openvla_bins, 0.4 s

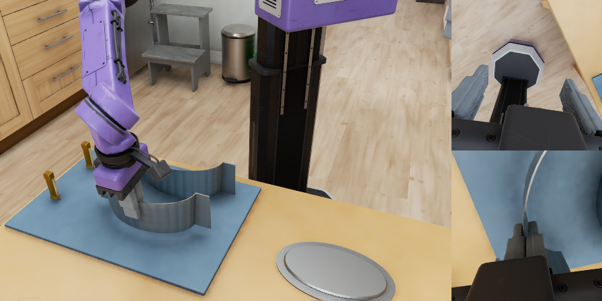R -166 105 771, 5 77 64, 38 -61 70, 6. L 429 -212 729, 1 83 56, -91 24 -34, 94. Base. Camera 1349, -1 -83 -56

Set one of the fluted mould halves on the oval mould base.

134 78 94 129 115 119 0 128 128 128 128 128 128 255 128 128 128
